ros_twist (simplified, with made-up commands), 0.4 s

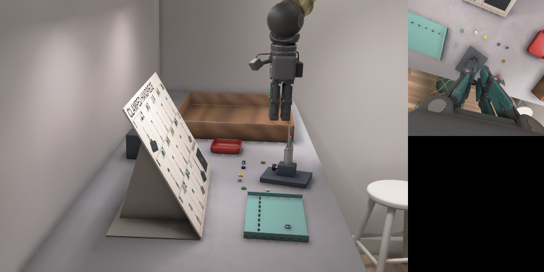R 610 -334 178, 0 -1 -100, -24 -97 1, 12. Camera 1080 919 497, -21 -94 -28, -98 21 2

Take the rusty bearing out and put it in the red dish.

twist: {linear: {x: 0.056, y: -0.207, z: 0.008}, angular: {x: 0.01, y: 0.01, z: 0.00}}
gripper: {position: 0.009}
